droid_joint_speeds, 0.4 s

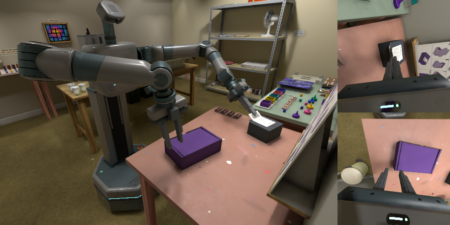R joints 107 33 -111 84 -70 72 62, 699 -182 142, 5 16 -99, 26 95 17, 40. L joints 98 53 -117 96 -139 26 -26, 814 327 98, 78 -23 -58, 55 -16 82, 0. Torso joints 613. Base. Camera 1041 -570 524, -61 65 -45, 74 67 -3

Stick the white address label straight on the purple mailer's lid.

[0.00, 0.00, 0.00, 0.00, 0.00, 0.00, 0.00, 0.69, 0.27, -0.03, -0.14, 0.02, 0.28, 0.01, -0.13, 1.00, 0.003, 0.000, 0.000, 0.000]
